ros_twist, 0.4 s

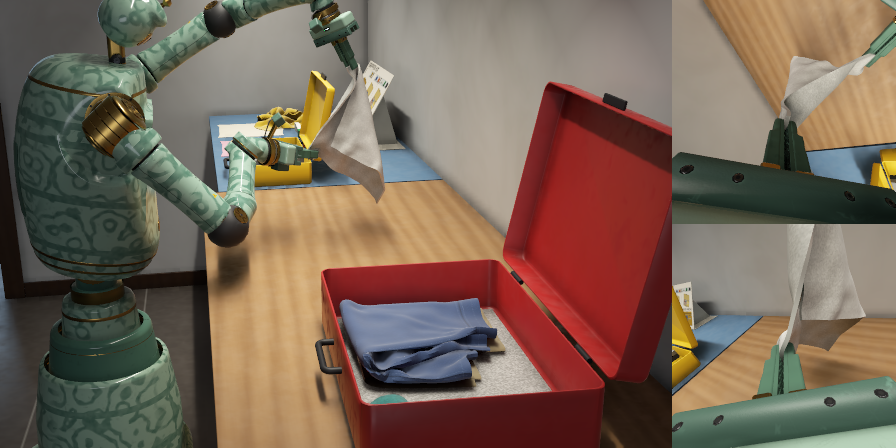R 552 103 205, 88 44 -20, 45 -89 0, 3. L 652 84 428, 43 -5 -90, -62 71 -33, 3. Base. Camera 165 -2096 731, 19 93 -30, 98 -20 -2

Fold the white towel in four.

right_twist: {linear: {x: -0.018, y: -0.084, z: 0.012}, angular: {x: -0.12, y: 0.17, z: 0.20}}
right_gripper: {position: 0.000}
left_twist: {linear: {x: -0.016, y: 0.018, z: -0.022}, angular: {x: -0.05, y: 0.08, z: 0.03}}
left_gripper: {position: 0.000}
cmd_vel: {linear: {x: 0.000, y: 0.000}, angular: {z: 0.000}}
